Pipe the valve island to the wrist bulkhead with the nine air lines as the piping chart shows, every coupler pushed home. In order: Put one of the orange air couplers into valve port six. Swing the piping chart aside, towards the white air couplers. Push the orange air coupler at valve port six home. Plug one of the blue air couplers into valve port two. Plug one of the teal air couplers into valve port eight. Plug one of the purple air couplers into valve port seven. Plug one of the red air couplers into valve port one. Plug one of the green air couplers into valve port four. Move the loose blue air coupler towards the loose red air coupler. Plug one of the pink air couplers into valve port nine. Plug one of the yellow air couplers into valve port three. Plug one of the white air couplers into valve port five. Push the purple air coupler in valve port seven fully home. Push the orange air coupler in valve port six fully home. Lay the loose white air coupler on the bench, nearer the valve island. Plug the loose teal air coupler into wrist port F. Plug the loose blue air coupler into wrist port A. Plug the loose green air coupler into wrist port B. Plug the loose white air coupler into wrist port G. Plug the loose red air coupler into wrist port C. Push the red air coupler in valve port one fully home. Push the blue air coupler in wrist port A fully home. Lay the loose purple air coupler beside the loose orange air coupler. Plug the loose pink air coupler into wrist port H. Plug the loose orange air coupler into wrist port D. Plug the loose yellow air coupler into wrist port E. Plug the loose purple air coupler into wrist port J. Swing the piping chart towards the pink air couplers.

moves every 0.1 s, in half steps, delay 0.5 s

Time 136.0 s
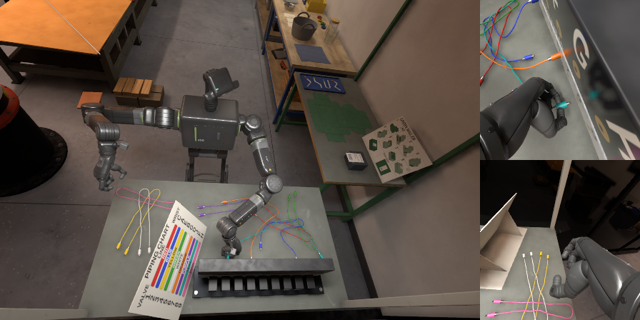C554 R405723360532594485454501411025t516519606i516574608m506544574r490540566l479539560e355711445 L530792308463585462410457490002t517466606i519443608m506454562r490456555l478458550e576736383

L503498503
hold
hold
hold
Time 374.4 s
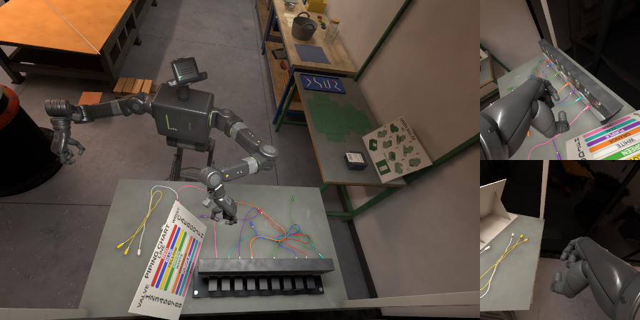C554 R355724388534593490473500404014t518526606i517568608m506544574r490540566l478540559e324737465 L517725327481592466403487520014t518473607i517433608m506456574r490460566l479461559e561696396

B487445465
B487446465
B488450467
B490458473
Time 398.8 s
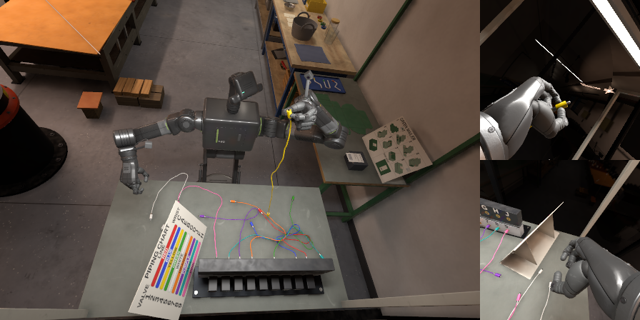C554 R433724361536593496489500401014t518526606i517568608m506544574r490540566l478540559e389737432 L555612373415493448451544575002t518466606i518444608m507455562r490457556l478458551e642679422

hold
hold
hold
hold
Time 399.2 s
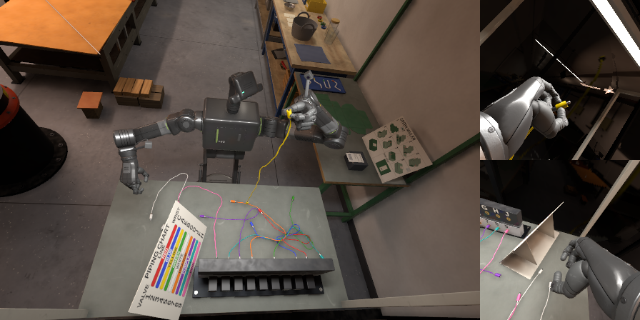C554 R433724361536593496489500401014t518526606i517568608m506544574r490540566l478540559e389737432 L555612373415493448451544575002t518466606i518444608m507455562r490457556l478458551e642679422

hold
L509500517
L517500535
L523498554
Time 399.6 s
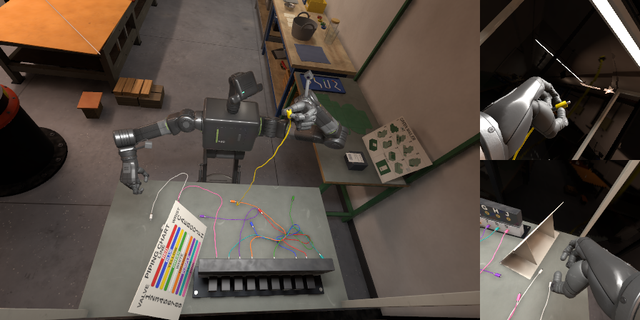C554 R433724361536593496489500401014t518526606i517568608m506544574r490540566l478540559e389737432 L555612373415493448451544575002t518466606i518444608m507455562r490457556l478458551e642679422

L527498563
L528498567
L528500567
L523498554t499493496
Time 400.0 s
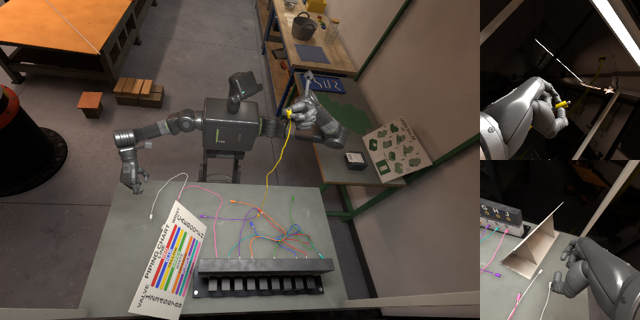C554 R433724361536593496489500401014t518526606i517568608m506544574r490540566l478540559e389737432 L555613374415493448451544575002t518466606i518443608m507455562r490457556l478458551e642679423

L519502539t499492496i502510494e513506531
L516522518
L520548505501500499500t500494497i502508495
L528572499506498500500
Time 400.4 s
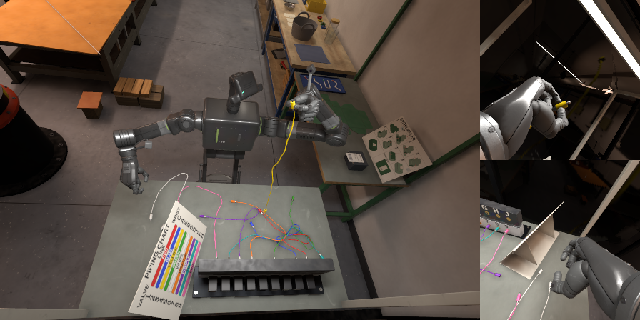C554 R433724361536593496489500401014t518526606i517568608m506544574r490540566l478540559e389737432 L559612386415493448451544575002t518466606i518444608m507455562r490457556l478458551e646681429

L538584500510492501500
L547590502518486501500t501493496i501509495
L552590502525482499500t501491495i501511494
L554584501531478499500t501489495i502512493
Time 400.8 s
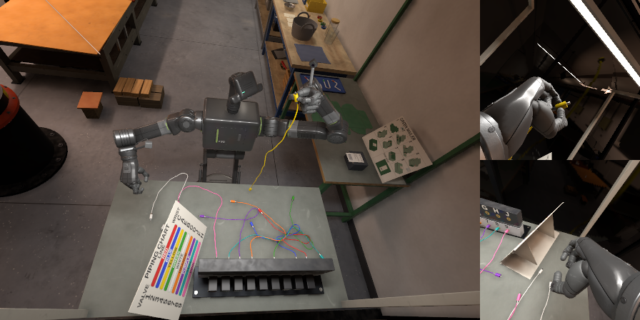C554 R433724361536593496489500401014t518526606i517568608m506544574r490540566l478540559e389737432 L563614395415493448451544575002t517466606i518444608m507455562r490457556l478458551e649683435

L554580501535476500500t501488494i503513492
L552576499537476498500t502486493i503515491
L552572499535478500500t502485491i503516489
L552570499535478500500
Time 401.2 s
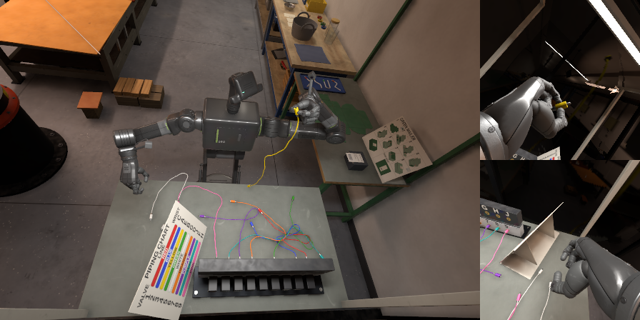C554 R433724361536593496489500401014t518526606i517568608m506544574r490540566l478540559e389737432 L570630395417496444447539575002t517466606i519444608m507455562r490457556l478458551e655694445

L554570501537478501500
L552570499538478500500i502516490
L552572499538478500500
L552572499537478501500
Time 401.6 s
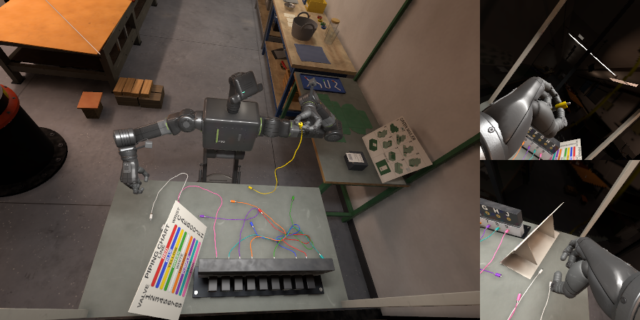C554 R433724361536593496489500401014t518526606i517568608m506544574r490540566l478540559e389737432 L581646395427510432435522573002t517466606i519444608m507455562r490457556l478458551e657701454

L552572499538478503500
L554572498538478503500
L554572495538480503500
L552580491538480503500
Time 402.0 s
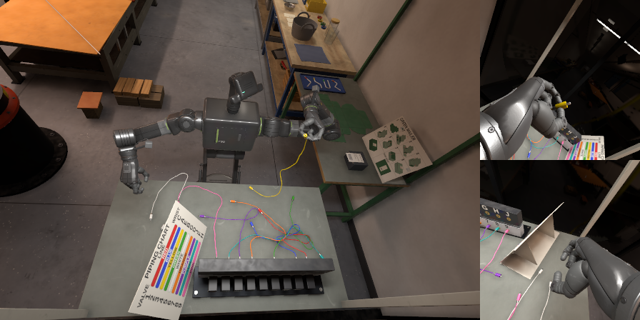C554 R433724361536593496489500401014t518526606i517568608m506544574r490540566l478540559e389737432 L592661396437526427425505566002t517466606i520444608m507455562r490457556l478458551e657705460

L547586484537480504500
L539594473536480503500
Re501500499 L531600460534482504500e499508504
L518602448530484503500
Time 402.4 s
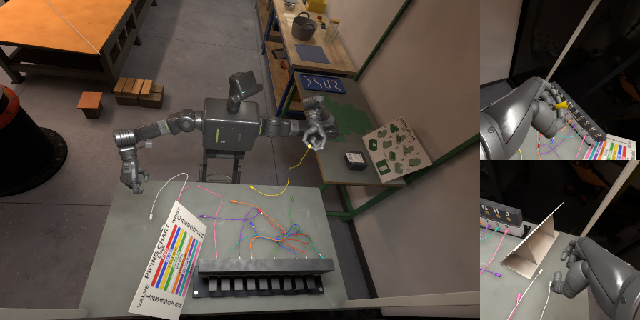C554 R433724361536593496489500401014t518526606i517568608m506544574r490540566l478540559e389737432 L602676396447544427416489554002t517466606i519444608m507455562r490457556l478458551e657708464

L506600437526486505500
L496598431521488503500
L487594426517490502500
L483590424514490502500
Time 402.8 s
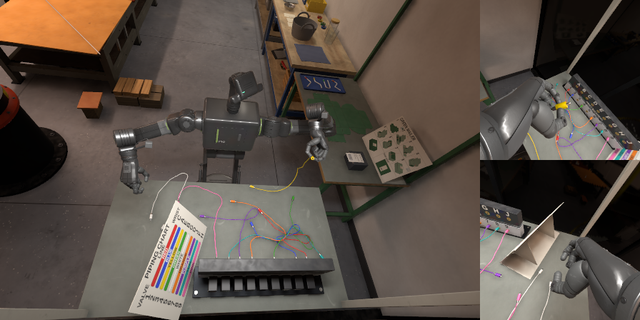C554 R433724361536593496489500401014t518526606i517568608m506544574r490540566l478540559e389737432 L612693394455560434411475538002t517466606i519444608m507455562r490457556l478458551e657712469

L483590424514492502500
L484592423514492502500
L484592423514492502500
L483592421513490504500
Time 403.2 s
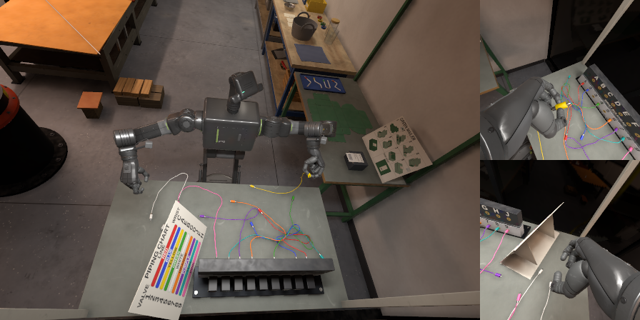C554 R433724361536593496489500401014t518526606i517568608m506544574r490540566l478540559e389737432 L614714383459570442409466524002t517466606i519444608m507455562r490457556l478458551e657711466

L483592421513490504500t503485492e485506413
L481590423513492504500e479506413
L483590424513492504500
L483590424513492504500
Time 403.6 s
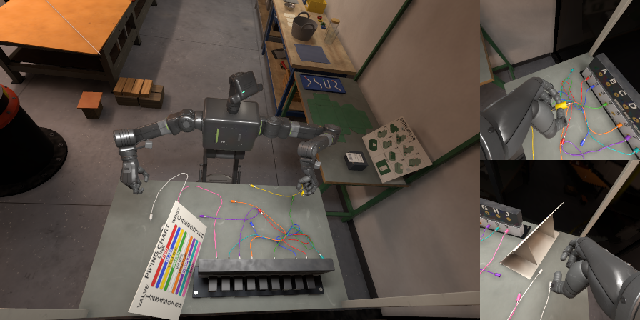C554 R433724361536593496489500401014t518526606i517568608m506544574r490540566l478540559e389737432 L611732369461575447408463515002t517466606i519444608m507455562r490457556l478458551e658709453

L483590424513492504500
L484588426513492504500
L486584430510492504500
L487576434509494502500e461524437
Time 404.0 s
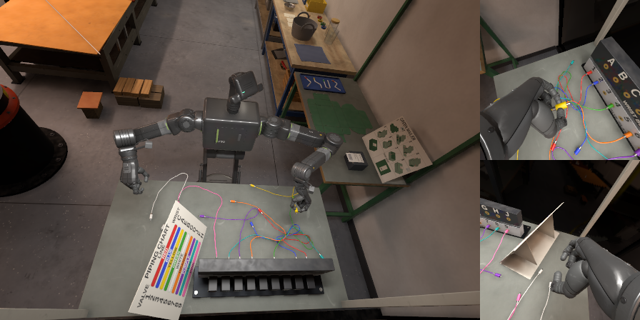C554 R433724361535593496489500401014t518526606i517568608m506544574r490540566l478540559e389737432 L608751354462580453409460505002t517466606i519444608m507455562r490457556l478458551e655710436

L489572441506494503500e461524445
L492566447504496501500e463524452
L497560453e467526462
L500546462
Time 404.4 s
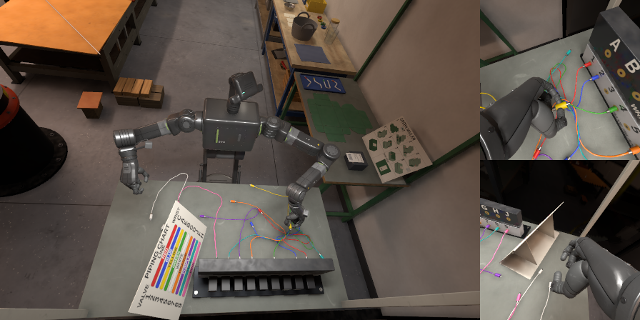C554 R433724361535593496489500401014t518526606i517568608m506544574r490540566l478540559e389737432 L605769340463583459409458497002t517466606i519444608m507455562r490457556l478458551e648715420

L500532473
L501516487
Lt503489494i502512492
Lt502494497i501508495l500500499
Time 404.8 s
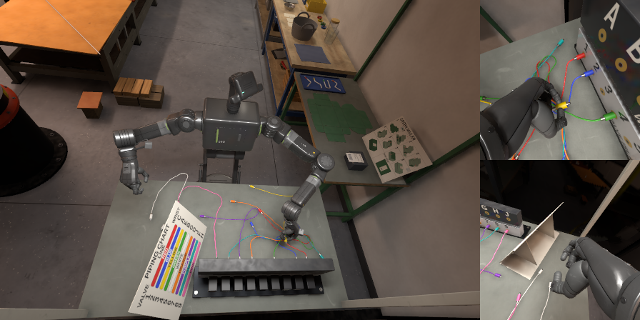C554 R433724361536593496489500401014t518526606i517568608m506544574r490540566l478540559e389737432 L603784329463585462410457491002t517466606i519444608m507455562r490457556l478458551e641720409

hold
L501498501501498501500l501500500
hold
hold
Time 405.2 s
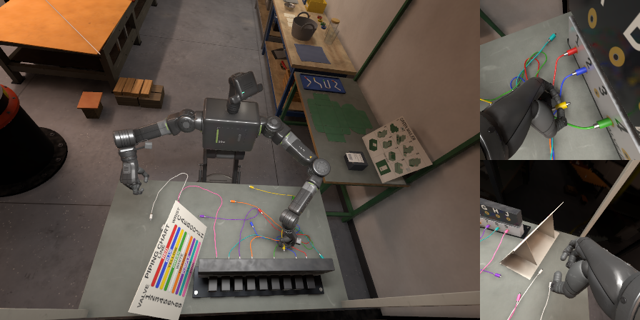C554 R433724361536593496489500401014t518526606i517568608m506544574r490540566l478540559e389737432 L603792323463585462410457491002t517466606i519444608m507455562r490457556l478458551e637723405

hold
hold
hold
L502498486
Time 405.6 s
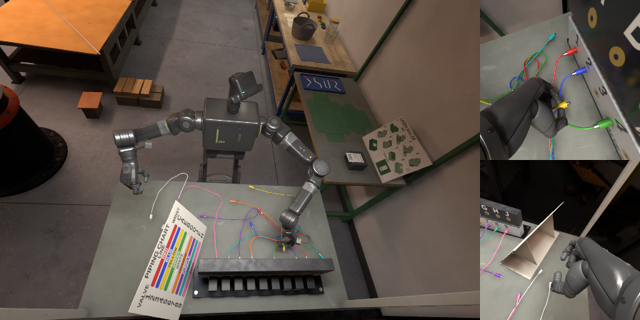C554 R433724361536593496489500401014t518526606i517568608m506544574r490540566l478540559e389737432 L603792323463585462410457490002t518466607i519444608m507455562r490457556l478458550e637723405

L503498470
L503498459
L501498460500502500500t500492496i501509496
L501498463
L501498466
L502498474t501491495i502510494
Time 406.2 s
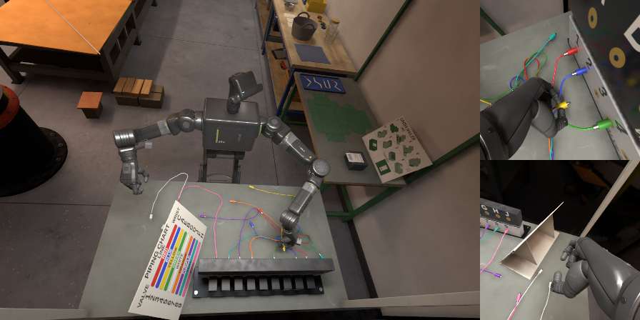C554 R433724361536593496489500401014t518526606i517568608m506544574r490540566l478540559e389737432 L603792322463585462411456490002t518467607i519444608m507455562r490457556l478458551e636723404

L502498480t501492496i502509495
L502498486
L502498486
L502498489
